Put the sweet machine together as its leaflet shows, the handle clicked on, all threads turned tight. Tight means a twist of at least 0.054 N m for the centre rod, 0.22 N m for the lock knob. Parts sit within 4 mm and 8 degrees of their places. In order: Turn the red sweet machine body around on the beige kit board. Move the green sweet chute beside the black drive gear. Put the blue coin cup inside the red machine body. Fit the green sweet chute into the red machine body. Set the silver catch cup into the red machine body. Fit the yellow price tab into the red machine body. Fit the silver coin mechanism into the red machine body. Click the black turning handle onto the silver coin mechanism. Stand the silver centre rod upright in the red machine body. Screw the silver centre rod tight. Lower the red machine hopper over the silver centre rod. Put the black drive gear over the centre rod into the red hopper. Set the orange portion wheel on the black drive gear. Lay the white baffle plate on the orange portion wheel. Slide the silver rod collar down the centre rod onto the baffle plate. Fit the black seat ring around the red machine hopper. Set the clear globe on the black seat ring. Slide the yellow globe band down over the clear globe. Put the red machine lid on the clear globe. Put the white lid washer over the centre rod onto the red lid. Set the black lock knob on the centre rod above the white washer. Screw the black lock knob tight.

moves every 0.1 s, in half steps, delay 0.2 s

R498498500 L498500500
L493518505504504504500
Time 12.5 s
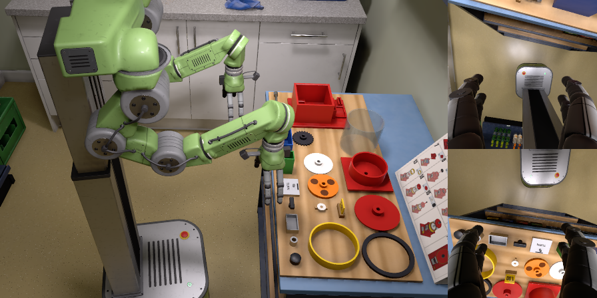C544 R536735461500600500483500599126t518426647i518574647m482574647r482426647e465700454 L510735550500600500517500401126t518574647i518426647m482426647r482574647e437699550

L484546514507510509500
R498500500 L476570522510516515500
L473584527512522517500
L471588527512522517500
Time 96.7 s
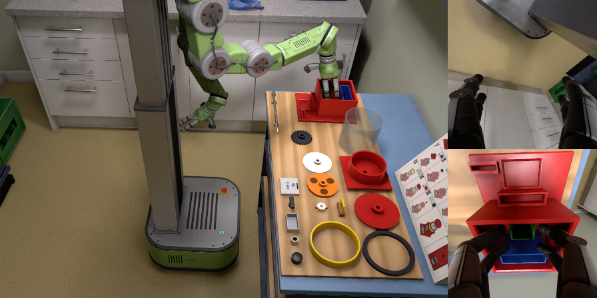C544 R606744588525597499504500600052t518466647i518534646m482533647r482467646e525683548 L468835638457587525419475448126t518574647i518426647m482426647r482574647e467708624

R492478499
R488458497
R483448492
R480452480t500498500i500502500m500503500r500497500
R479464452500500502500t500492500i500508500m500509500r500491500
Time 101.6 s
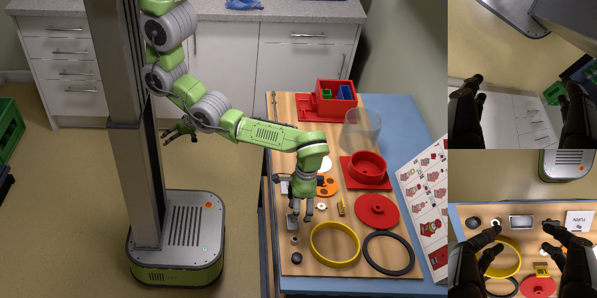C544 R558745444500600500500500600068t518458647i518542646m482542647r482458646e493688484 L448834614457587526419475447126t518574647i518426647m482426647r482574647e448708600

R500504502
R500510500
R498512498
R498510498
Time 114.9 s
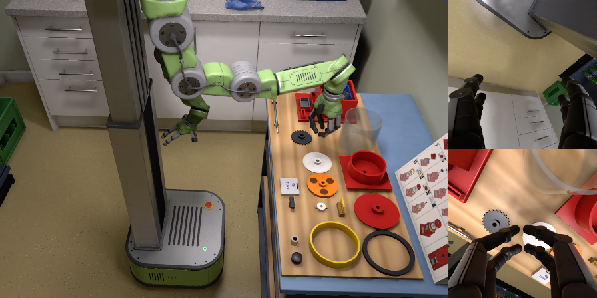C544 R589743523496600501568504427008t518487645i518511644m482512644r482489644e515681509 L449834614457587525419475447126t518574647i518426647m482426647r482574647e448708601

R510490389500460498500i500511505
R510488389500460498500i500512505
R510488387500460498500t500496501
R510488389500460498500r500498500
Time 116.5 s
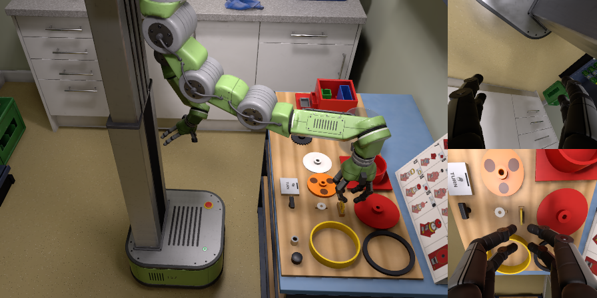C544 R597740454500600500600500500016t518484646i518516647m482517647r482484646e524679480 L449834614457587525419475447126t518574647i518426647m482426647r482574647e448708601

R498502500
R498502500
R498500502
R498500502
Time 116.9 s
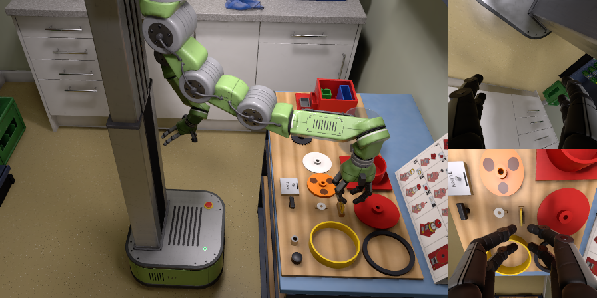C544 R597741454500600500600500500016t518484646i518516647m482517647r482484646e524679480 L449834614457587525419475447126t518574647i518426647m482426647r482574647e448708601

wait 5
R498498504
hold
hold
hold
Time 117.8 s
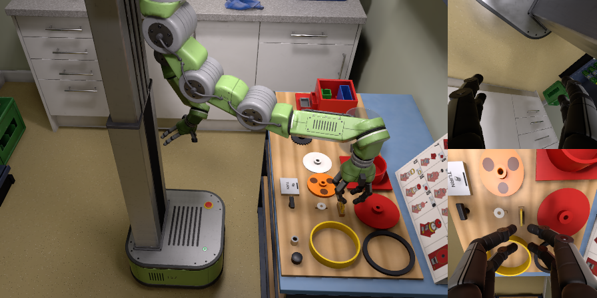C544 R597741454500600500600500500016t518484646i518516647m482517647r482484646e524680480 L449834614457587525419475447126t518574647i518426647m482426647r482574647e448708601

R496518502
R495540507
R495552507
R496550504
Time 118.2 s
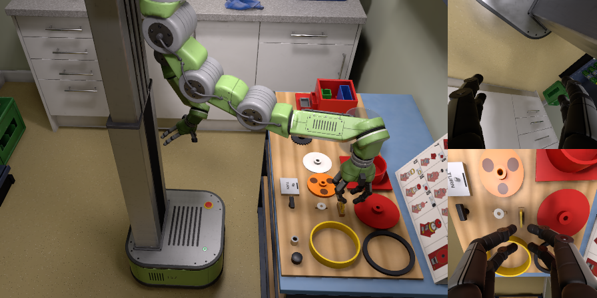C544 R597744455500600500600500500016t518484646i518516647m482517647r482484646e524681480 L449834614457587525419475447126t518574647i518426647m482426647r482574647e448708601

R498540502
R498530502
R498514500
hold
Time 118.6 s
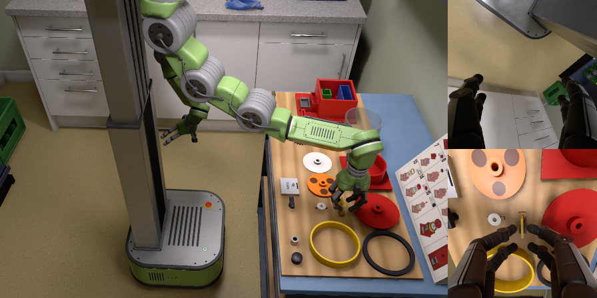C544 R597754455499600500600501500016t518484646i518516647m482517647r482484646e524683480 L449834614457587525419475447126t518574647i518426647m482426647r482574647e448708601

hold
Rt500502500i500497500m500496500r500502500
Rt500505500i500495500m500494500r500505500
Ri500494500
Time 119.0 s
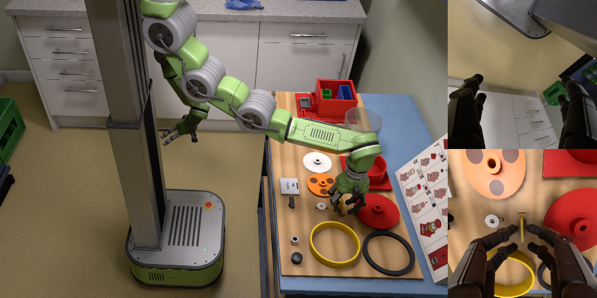C544 R596755455500600500600500500016t518484646i518516647m482516647r482484646e524683480 L449834614457587525419475447126t518574647i518426647m482426647r482574647e448708601

Rt500505500i500494500m500494500r500505500
Rt500505500i500494500m500494500r500505500
Ri500494500m500494500r500505500
Rt500505500m500495499r500505500
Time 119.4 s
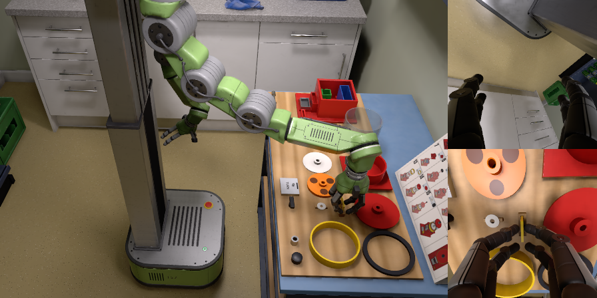C544 R597755455500600500600500500005t518489646i518510647m482510647r482489647e524683480 L449834614457587525419475447126t518574647i518426647m482426647r482574647e448708601

Rt500499500i500499499r500505500
Rt500504498i500492496m500494497r500505497
Rt500508496i500486493m500488494r500511494
Rt500513494i500482491m500483491r500515491
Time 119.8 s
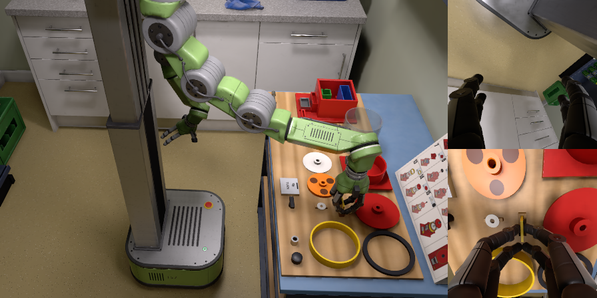C544 R596755455500600500600500500002t518491647i518508648m482506647r482493647e524683480 L449834614457587525419475447126t518574647i518426647m482426647r482574647e448708601

hold
hold
R498490502r500514493
R498478502
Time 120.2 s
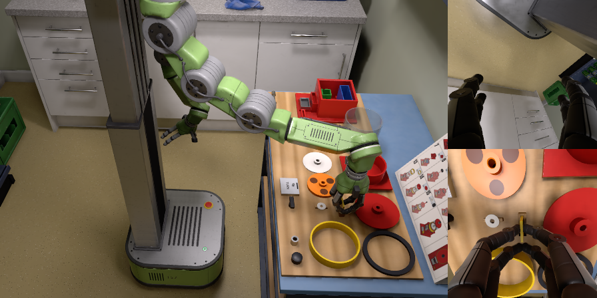C544 R597755455500600500600500500000t518492646i518507647m482505646r482494645e524683480 L449834614457587525419475447126t518574647i518426647m482426647r482574647e448708601

R499456506
R495442516
R491452551
R486470588
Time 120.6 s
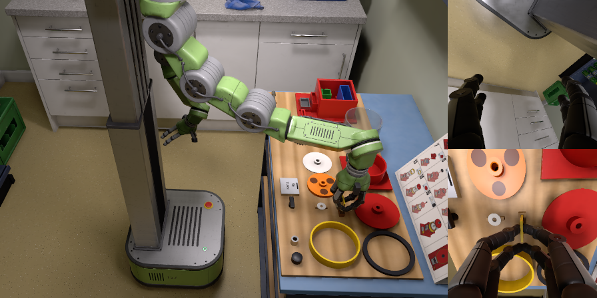C544 R596747457500600500600500500000t518492646i518507647m482505646r482494645e523682481 L449834614457587525419475447126t518574647i518426647m482426647r482574647e448708601

R482484610
R482492616
R482496616502502500500e474520549
R482496614
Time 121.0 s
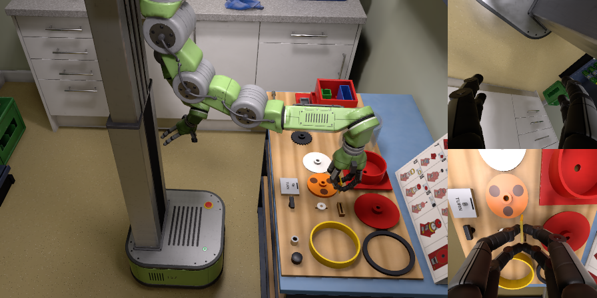C544 R594743474500600499600500500000t518492646i518507647m482505646r482494645e517685491 L449834614457587525419475447126t518574647i518426647m482426647r482574647e448708601

R482496612
R482496612
R482496612
R482494614
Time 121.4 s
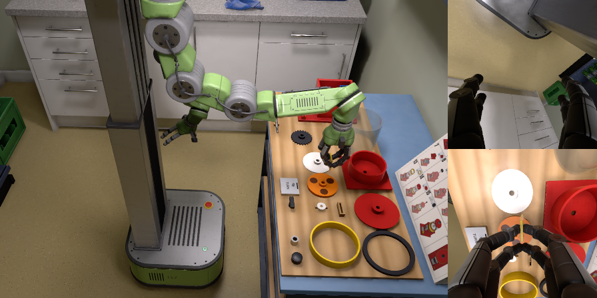C544 R590743498501600500600499499000t518492646i518507647m482505646r482494645e513688501 L449834614457587525419475447126t518574647i518426647m482426647r482574647e447708601

R482494614
R482496612500502500500
R482496610e498498542
R482494612e500498542 Le504498500
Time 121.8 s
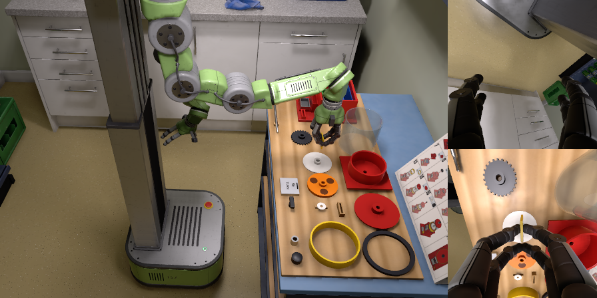C544 R586742525500600499600500498000t518492646i518507647m482505646r482494645e511687510 L449834614457587525419475447126t518574647i518426647m482426647r482574647e448708601

R482494612
R482494610
R482496610
R482496608502502498500
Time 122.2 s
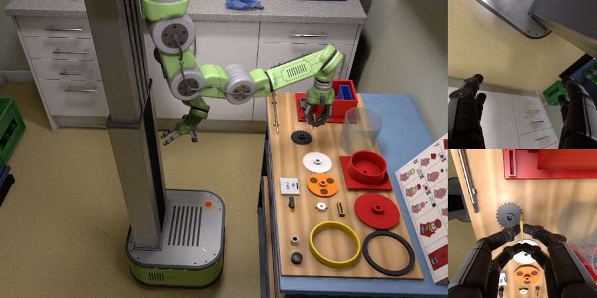C544 R583741546500600499600500498000t518492646i518507647m482505646r482494645e511685519 L449834614457587525419475447126t518574647i518426647m482426647r482574647e448708601

R486504590
R488512565502500500500
R493512533
R497510508
